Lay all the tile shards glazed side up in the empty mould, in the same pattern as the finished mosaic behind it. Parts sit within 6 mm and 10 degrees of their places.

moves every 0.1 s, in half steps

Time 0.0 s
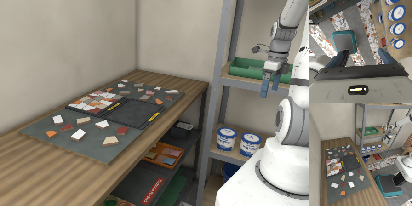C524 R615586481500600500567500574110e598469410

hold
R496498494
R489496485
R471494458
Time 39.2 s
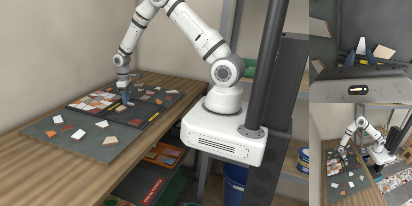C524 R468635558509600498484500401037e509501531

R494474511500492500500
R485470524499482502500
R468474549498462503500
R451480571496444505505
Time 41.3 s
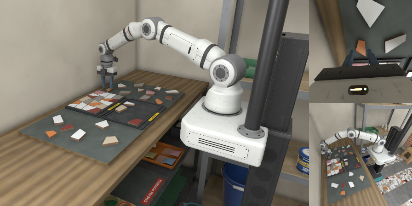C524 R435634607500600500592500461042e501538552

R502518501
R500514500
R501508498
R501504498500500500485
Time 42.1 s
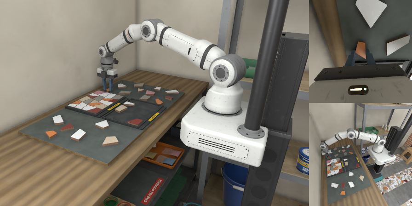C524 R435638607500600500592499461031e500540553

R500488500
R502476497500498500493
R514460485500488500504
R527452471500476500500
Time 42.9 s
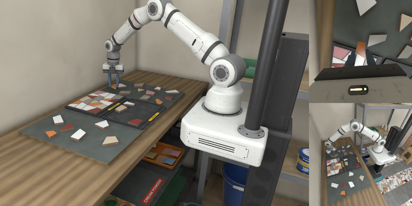C524 R448626592500600500600500504031e508513544

R582498409498426499500
R582500409498426499500
R583500407500426497500
R582500409500424497500
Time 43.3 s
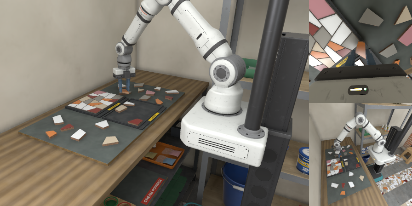C524 R466626573500600500584500555031e516498535

R582502409498424499500
R582504409498426499500
R581508410500426500500
R575514414500428500500
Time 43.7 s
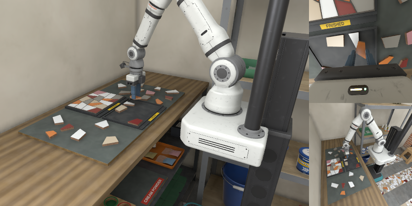C524 R481627556500600500549500587031e523488526

R566518427498438499500
R552520441498452499500
R533518463498470499500
R517512480500484500500
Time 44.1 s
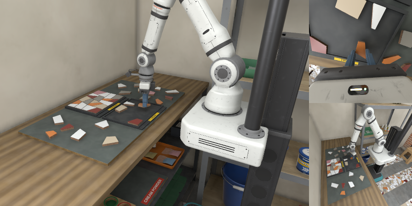C524 R494631542500600499509501600031e524486523

R506506492
R501502498500498500500
hold
hold
hold
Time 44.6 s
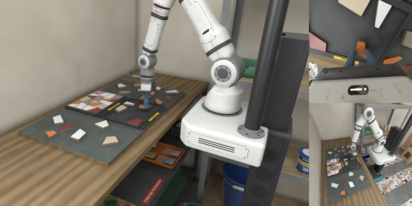C524 R495632540500600499505500600031e523486522

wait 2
R501502498
R501508498
R500516500
R500520500
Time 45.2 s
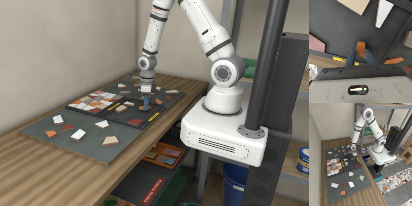C524 R495634540500600499505501600031e522487523

R500514500
R500508500500500500510
R500502500500500500505
hold
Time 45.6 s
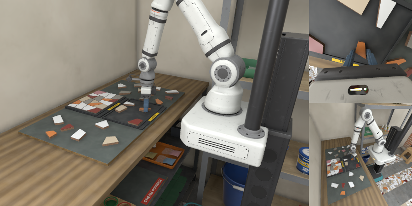C524 R495636540500600499505501600041e520489524

hold
hold
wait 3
R500492500
R500484503
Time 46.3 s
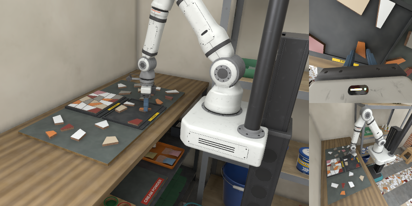C524 R495635540500600499505501600036e521488524

R502474514500504500500
R503470530500508500500
R501472561500514500500
R501480591500520500529
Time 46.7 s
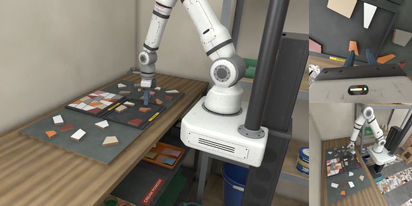C524 R495629549500600499512501599036e526486525

R503488612500524500500
R503496618500526500500
R503500618500526500500
R502504620501526498500
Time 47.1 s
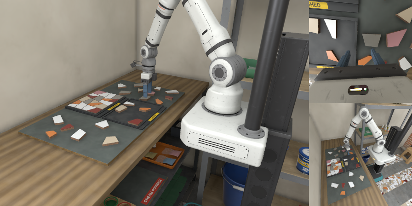C524 R496628574500600499530501595065e529490537

R502508620501526498500
R503514615503526500500
R502518600502522501500
R502520577500518500500
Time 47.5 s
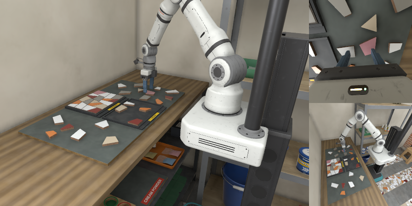C524 R496631594500600499545501589065e530498549

R501516548501512498500
R499512524
R500506507502502501500
hold
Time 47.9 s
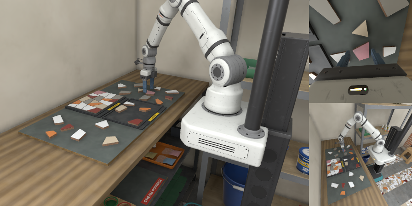C524 R496634601500600499550500587065e530503554

hold
hold
hold
R500506500
R502514501
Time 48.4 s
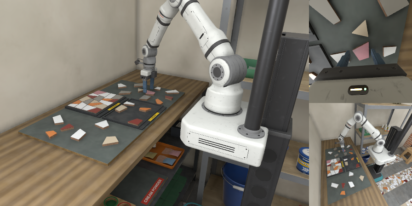C524 R496634601500600500550500586065e530503554

R502518501
R500514500
R501508498
R501504498500500500485
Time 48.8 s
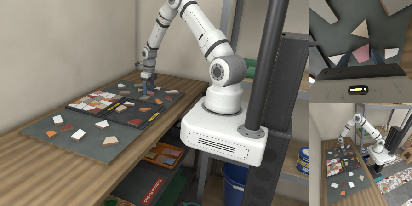C524 R496637601500600500550500587065e529505555

hold
R500500500
hold
hold
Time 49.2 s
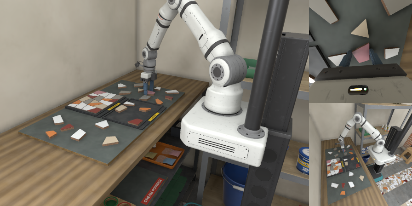C524 R496637601500600500550500586054e529505555

hold
R500498500500500500492
R500490500
R498480499500504500500
R496470489500516500504
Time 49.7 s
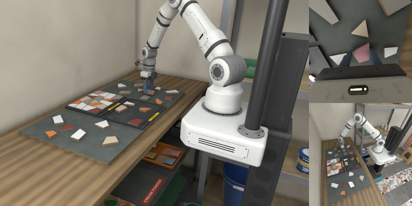C524 R496635601500600500551500586054e529503554

R489466479500534500500
R479468464500560500500
R471476448500584500500
R469488439500598500500
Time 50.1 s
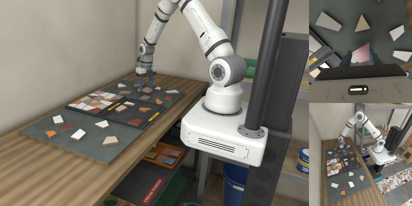C524 R491629593500600500586500551054e529498548

R466496436500604500500
R464500438499606502500
R466502436499606502500
R467504437500604500500
